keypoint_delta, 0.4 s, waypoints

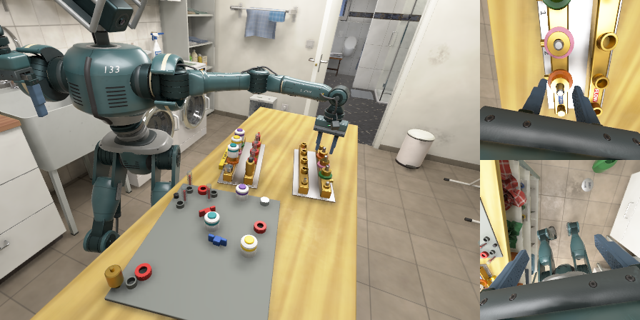R -508 231 550, 0 100 0, -100 0 5, 110. L 355 445 837, 0 100 0, -89 0 45, 43. Base. Camera 1383, 3 52 85, 100 -6 0

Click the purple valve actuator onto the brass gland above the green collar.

R500500500 L475456482492500501509500500 B500500500
